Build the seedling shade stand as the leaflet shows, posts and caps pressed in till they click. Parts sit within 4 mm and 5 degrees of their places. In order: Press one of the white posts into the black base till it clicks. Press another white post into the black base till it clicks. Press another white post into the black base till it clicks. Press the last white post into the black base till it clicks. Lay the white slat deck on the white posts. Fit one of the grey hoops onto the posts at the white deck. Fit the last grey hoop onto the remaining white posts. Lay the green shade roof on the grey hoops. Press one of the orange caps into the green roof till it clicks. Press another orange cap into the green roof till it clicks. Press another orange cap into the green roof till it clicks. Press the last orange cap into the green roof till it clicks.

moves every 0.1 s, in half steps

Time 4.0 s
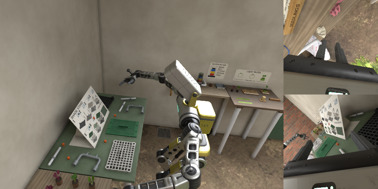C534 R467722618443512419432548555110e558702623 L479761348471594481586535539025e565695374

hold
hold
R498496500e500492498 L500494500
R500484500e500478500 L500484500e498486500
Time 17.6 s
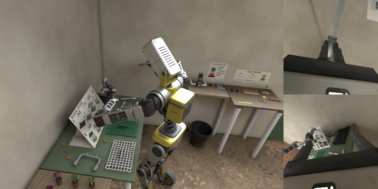C534 R505695671409511461471548583110e585674629 L429700585452475584421470446014e445698467

L504608541497484460500e530550561
L505610536497484463500e536552556
L502612530498484464500e539550551
L503610524498484467500e541546547
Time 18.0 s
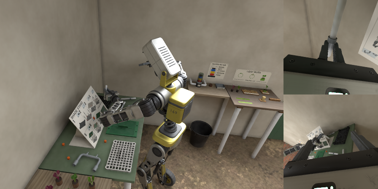C534 R505695671409511461471548583110e585674629 L430724593437492578423491437014e452709480

L503592516499488474500e536536535
L504566510500492482500e527524524
L501534504499496490500
L501510502499498496500
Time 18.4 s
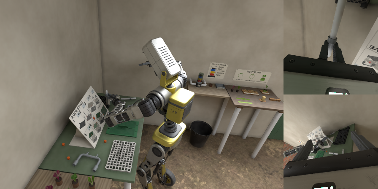C534 R505695671409511461471548583110e585674629 L431736594433500574426499433014e458714485

L500500500
hold
hold
L500504500
L500508503
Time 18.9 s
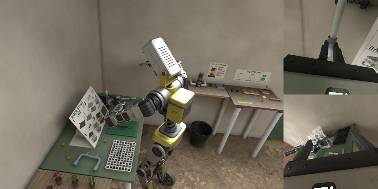C534 R505695671409511461471548583110e585674629 L431736594433500574426499433014e458715486

L501512502
L500512500
L500512500
L500512500
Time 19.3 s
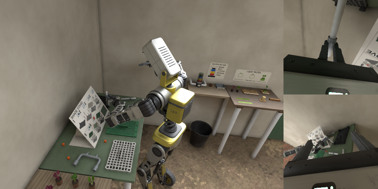C534 R505695671409511461471548583110e585674629 L431739595433500574426499433014e459716486

L500518500
L500522500
L500522500
L500524500
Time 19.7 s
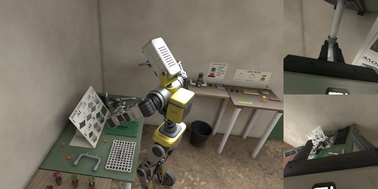C534 R505695671409511461471548583110e585674629 L431743595433500574426499433014e461717487

L500528497
L499532496
L499542496e508506506
L499548496
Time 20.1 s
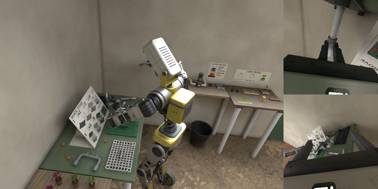C534 R505694671409511461470548583110e585674629 L431745595433495574426500433014e463718488

L499550493
hold
hold
L499534496493500495500
L499520498496500495500
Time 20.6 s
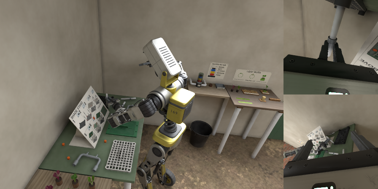C534 R505694671409511461471548583110e585674629 L431745595433494574426500433014e463718489

L499510498499500498500
L500502500500500500520
L500500500
hold
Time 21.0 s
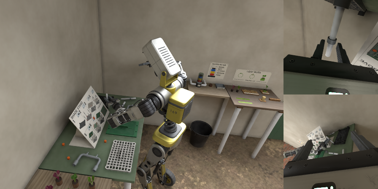C534 R505695671409511461471548583110e585674629 L431745595433494574426500433034e463719488

hold
R500500500499500498460 L502498496
R497498497492502491460 L517500480
R496494490484504482460 L535498461500502503500e492506464
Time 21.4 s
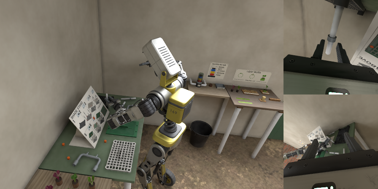C534 R504694671409514461474553581065e586673629 L433745592433494574426500433034e463719486

R497496484478508472460 L540484454497508521500e482496455
R498504480472510466500 L534466457493514541500e472484453
R501516477470512465500 L524452460490518552500
R503524473470516465500 L518446463487518554500
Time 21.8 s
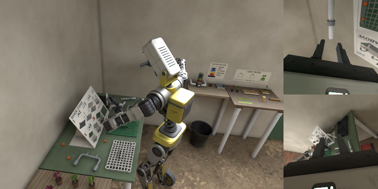C534 R504696666411528464495572569034e593668628 L440737582445481581423473442034e457716476

R502536469471518464500 L512442465485518556500
R501544465471518464500 L508438469482518556500
R498552462470520465500 L502436472482518556500e458436452
R494554457471520467500 L498436473481518554500e460428455
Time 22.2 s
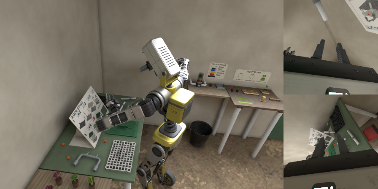C534 R504706658416544469524583551034e600667626 L441724576466474590435437457034e449706465

R489556454474518467500 L495438476481520554500
R485558452475518466500 L493442480480520553500
R479558452477518464500 L491446481480520550500
R475558450477516464500 L490448482481520548500
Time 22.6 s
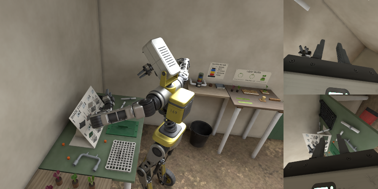C534 R501718648425559470550581531034e601666626 L440711571489479597460411476034e443691455

R469556447477516464500 L490450482481522548500
R468556445478516466500 L490454485480522547500e490422477
R465552445481514466500e450496509 L490458485481524546500
R462550448482512468500e441502509 L488462486483524544500
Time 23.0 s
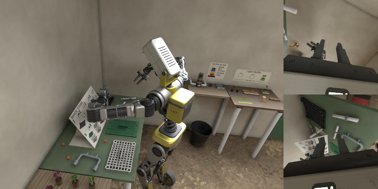C534 R493729636438571468572568513034e591663628 L438702568510493599491401494034e441675450

R459552448482512468500e432500507 L488466486483524544500
R459550448484514466500e422500505 L488466486483526544500
R458548446485512468500 L489470488484528543500e503436513
R457546448485512468500 L489472488484528543500e505452509
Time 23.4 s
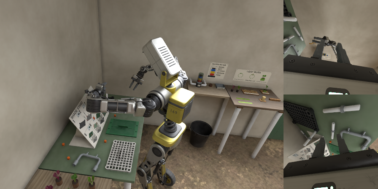C534 R484740625453580464587550499034e575664629 L435695565528511595523403504034e441659451

R456546450487512467500e414512490 L488476486486530544500e505464512
R458546449489512467500 L488478486487532543500e504462520
R458548449488512468500 L489482488490532543500e504468523
R458548452488512468500 L489482488491534545500e503476524
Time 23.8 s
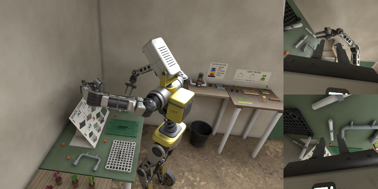C534 R475750614471586459596527487034e556666625 L432690562543530585554416503034e442651455

R462556454488514465500 L488486486494536545500
R466554458491516465500 L485486486497536548500e499488530
R477548467493516471500e440544462 L485488486499538551500e501490528
R487534479496512480500e463540474 L484488485501538550500
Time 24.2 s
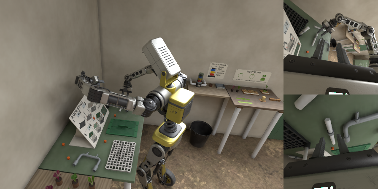C534 R469761606486589456597503476034e538675617 L429687559550549571579440486034e442648460

R495520491498508489500e484522485 L488488489500530540500
Re496508495 L492490491498518528500
L495494494500508516500
hold
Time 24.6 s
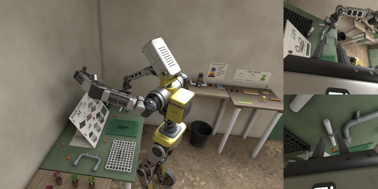C534 R469763605488589456596500473034e536678615 L428685557548558565586456476034e443645463

L500500500500500500500
hold
R500502500
R500522500
R500542500
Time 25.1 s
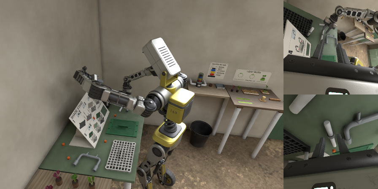C534 R469766605488589456596500474034e536679614 L428685557548558565586455476034e443645463

R500544500
R500534500
R499520498
hold
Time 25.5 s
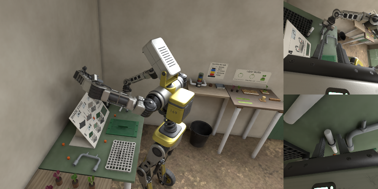C534 R468772605488589456596500473034e534685612 L428685557548558565586455476034e443645463

R500500500
R501500502500500500466
R501500502
hold
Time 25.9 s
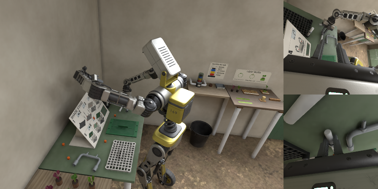C534 R469772605488589456596500473014e534685612 L428685557548558565586455476034e443645463

hold
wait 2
R498478501502494506500
R494456502503484513500
R485444510507470529500
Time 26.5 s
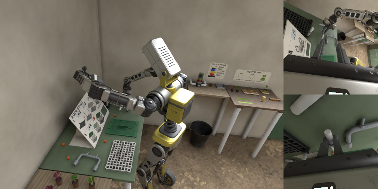C534 R468766606485589456598507481014e536682614 L428685557548558565586455476034e443645463

R476444515510456542500
R461446526512448548500
R449452536515446548500
R440460544519448549500
